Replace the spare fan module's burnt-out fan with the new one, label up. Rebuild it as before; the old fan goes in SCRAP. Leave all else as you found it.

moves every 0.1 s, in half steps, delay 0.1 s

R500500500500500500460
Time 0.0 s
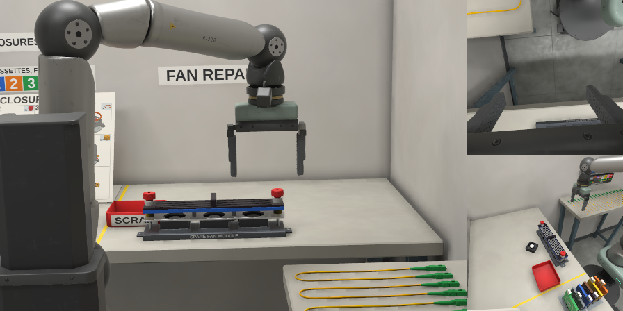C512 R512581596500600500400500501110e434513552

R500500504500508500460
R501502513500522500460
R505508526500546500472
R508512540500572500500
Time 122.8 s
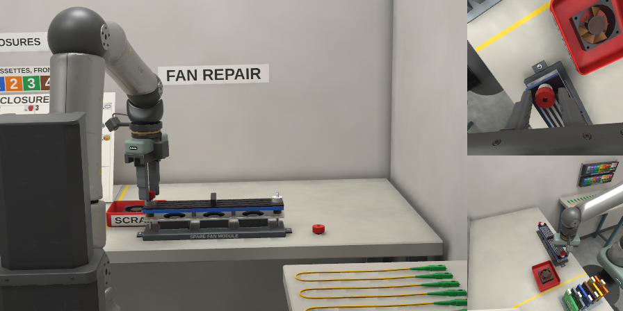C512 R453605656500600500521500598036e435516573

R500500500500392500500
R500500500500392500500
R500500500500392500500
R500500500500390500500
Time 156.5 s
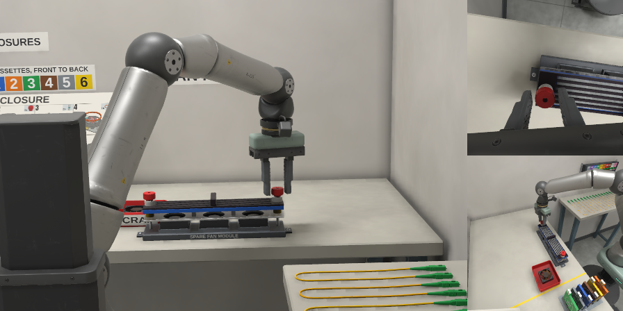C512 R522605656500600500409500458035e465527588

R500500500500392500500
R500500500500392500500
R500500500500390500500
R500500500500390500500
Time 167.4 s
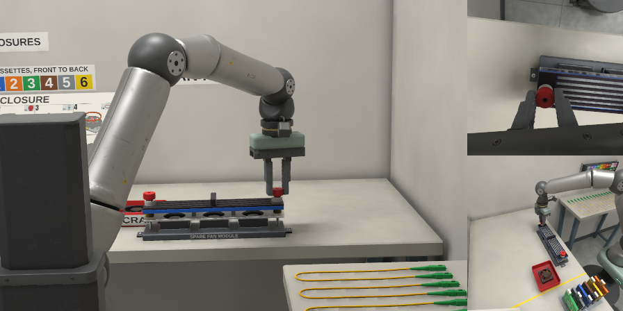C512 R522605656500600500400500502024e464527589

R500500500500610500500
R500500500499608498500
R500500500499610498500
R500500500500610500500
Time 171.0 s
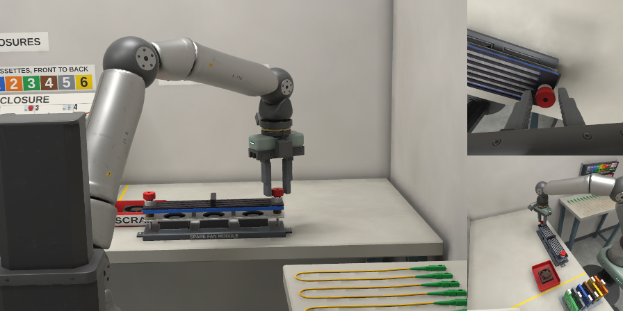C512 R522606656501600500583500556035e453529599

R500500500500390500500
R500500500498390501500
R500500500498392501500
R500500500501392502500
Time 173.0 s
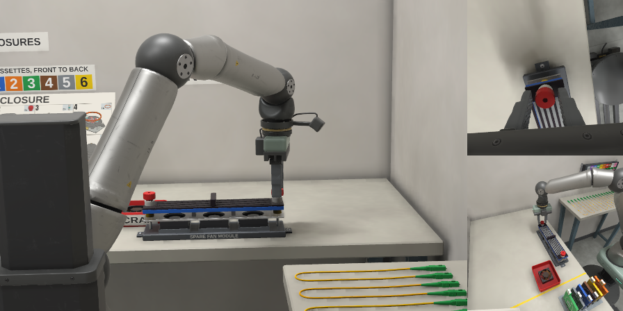C512 R522606656500600500505500400035e469528585

R500500500500392500500
R500500500500400500500
R500502500500410500500e521506484
R500500500500442500500
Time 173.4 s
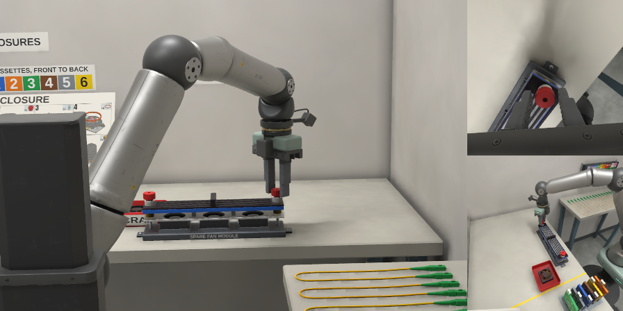C512 R522606656500600500572500431035e473529582

R500500500500478500500
hold
R500500500500500500479
hold
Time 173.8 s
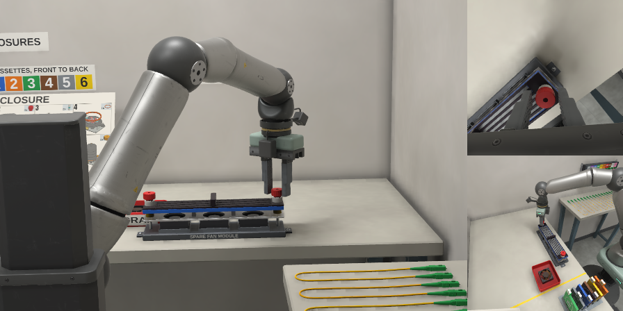C512 R522606656500600500579500439035e474529581

hold
R500500500
R500500500500504500500
R500500500500532500500
R500500500502568499500
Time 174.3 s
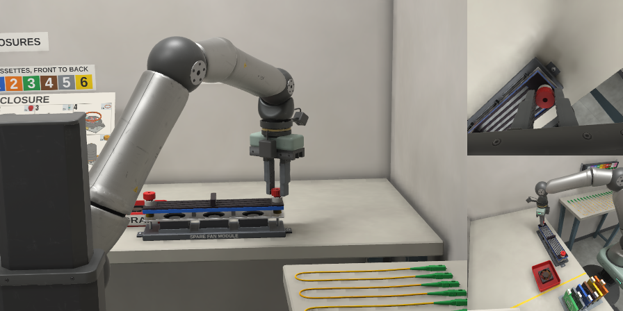C512 R522606656500600499576500435025e473529582

R500500500502592499500
R500500500500604500500
R500500500500608500500
R500500500500610500500
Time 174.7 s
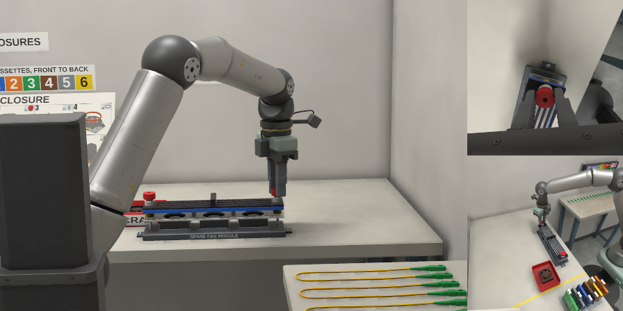C512 R522606656500600500526500403025e471528583

R500500500500610500500
R500500500500610500500
R500500500500608500500
R500500500500610500500
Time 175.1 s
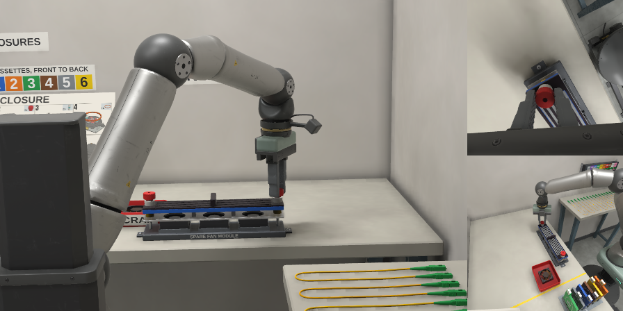C512 R522606656500600500446500416025e467528586

R500500500500610500500e492498506
R500500500500608500500
R500500500500608500500
R500500500500610500500
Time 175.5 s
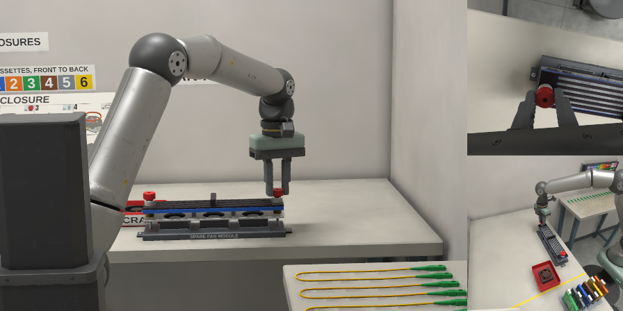C512 R522606656500600500401500484025e465527588

R500500500500610500500
R500500500500608500500
R500500500500610500500
R500500500500610500500
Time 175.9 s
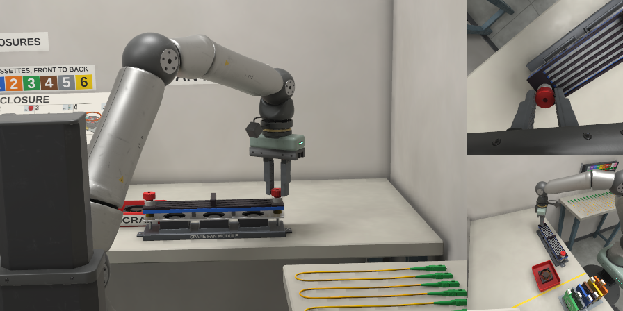C512 R522606656500600500428500569025e461527591

R500500500500610500500
R500500500500610500500
R500500500500610500500
R500500500500610500500
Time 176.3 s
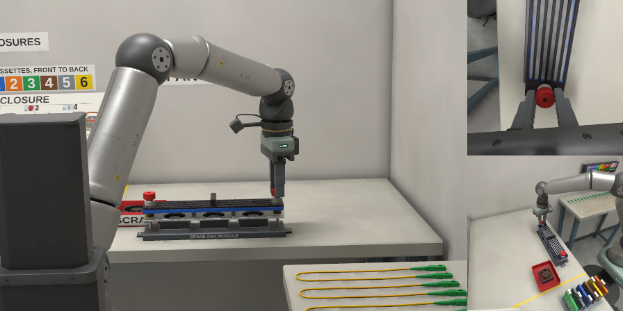C512 R522606656500600500503500600025e458528594

R500500500500610500500
R500500500500610500500
R500500500500612500500
R500500500500612500500
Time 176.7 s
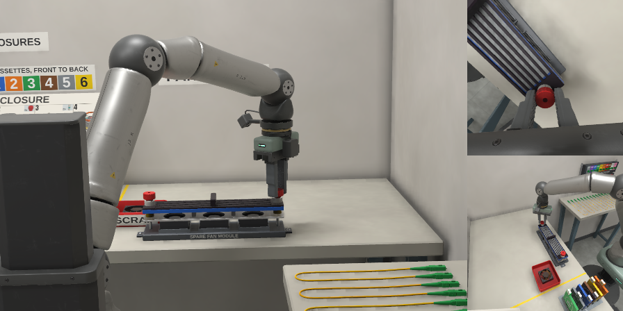C512 R522606656500600500568500573025e455528597

R500500500500612500500
R500500500500612500500
R500500500500612500500
R500500500500612500500
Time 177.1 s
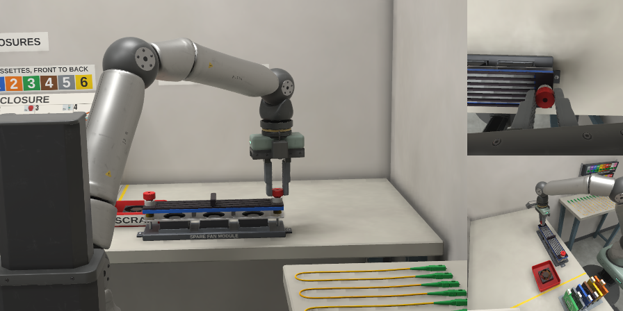C512 R522606656500600500600500500025e452530601

R500500500500604500500
R500502500500592500500
R500500500500566500500e483512521
R500500500498530501500
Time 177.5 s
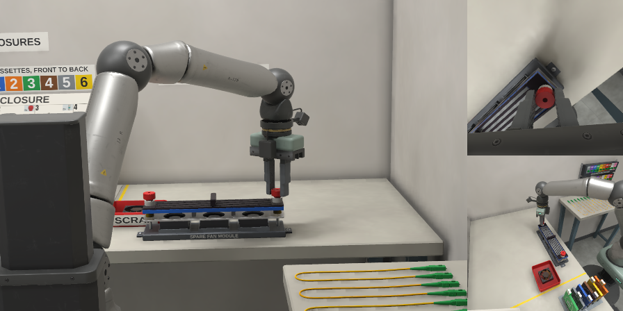C512 R522606656500600500572500431025e448531605

hold
R500500500500502500500
R500500500500502500526
R500500500500500500500
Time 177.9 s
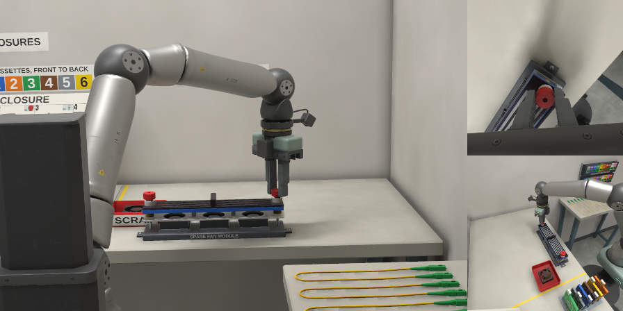C512 R522606656500600500562500422027e447533607

hold
hold
hold
R500494500
R500482500
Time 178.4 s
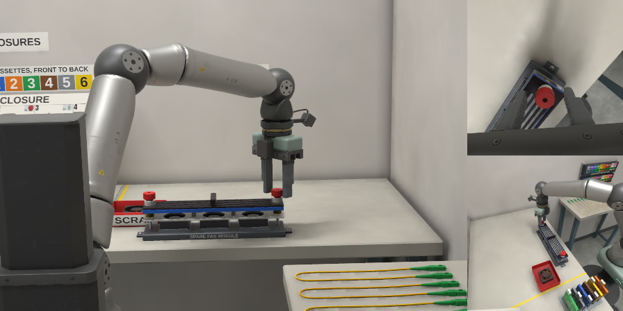C512 R522606656500600500562500422050e447533606

R497462499e492496497
R497440497500500500520e489494496
R484422494e481490491
R470414487e467486486
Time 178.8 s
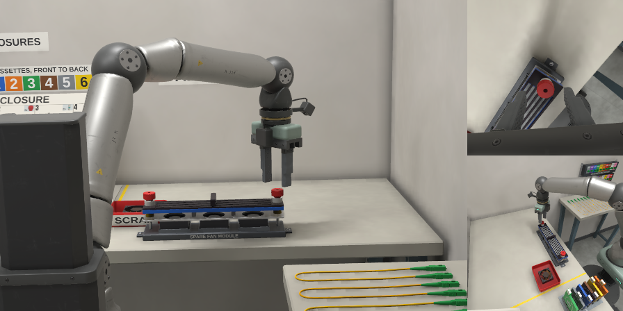C512 R521595655500600500562500422065e445531605

R456418485e458484484
R452432482e455484483
R460452485e461488487
R473470490e475494494
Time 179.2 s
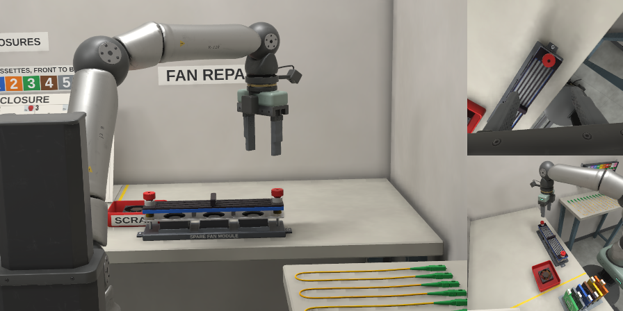C512 R511579652500600500562500422070e436528602

R487484495
hold
R500500500
hold
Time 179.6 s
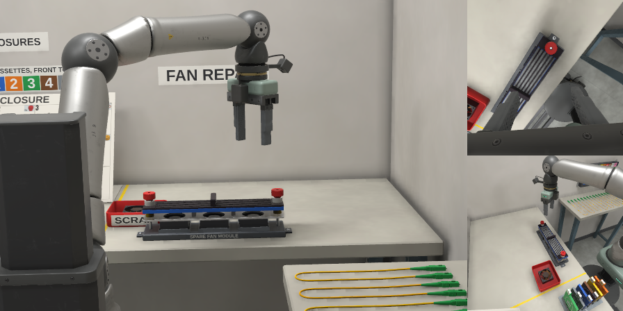C512 R509576651500600500562500422070e434527601

hold
hold
hold
hold
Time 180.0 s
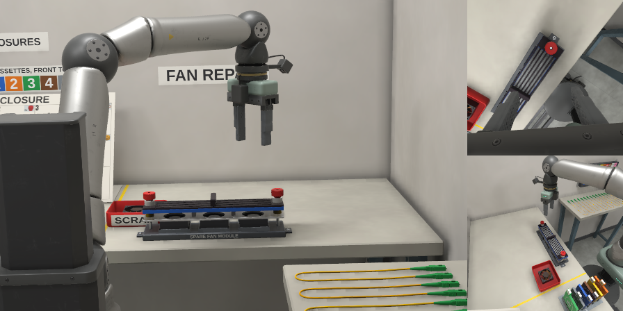C512 R509576651500600500562500422070e434527601

hold
hold
hold
hold
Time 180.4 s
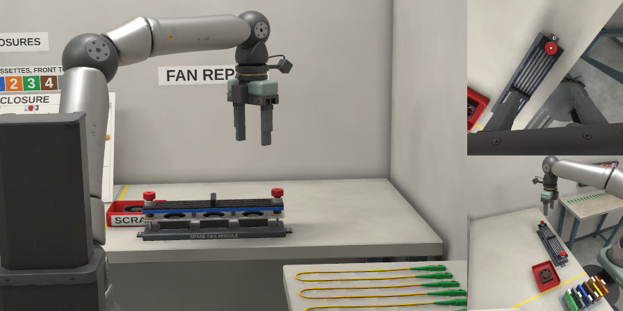C512 R509576651500600500562500422070e434527601

done
